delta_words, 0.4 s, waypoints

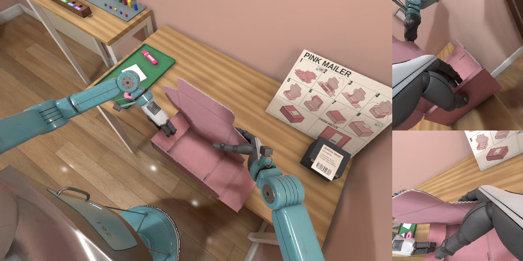R 106 545 252, -79 34 51, 61 47 64, 96, tips 15 -13 123, 21 106 124, 4 106 126. L -106 689 346, 17 98 -12, -77 21 60, 27, tips 16 -28 123, 21 -69 125, 4 -72 124. Base. Camera 1553, 2 89 45, 100 -2 0

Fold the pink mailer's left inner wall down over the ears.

R right 1 down 1 tipaway 0t500501501i500501500m500500500 L right 7 down 29 away 4 tipaway 8 tipleft 10 open 8t499507502i500498500m500499501 B500500500
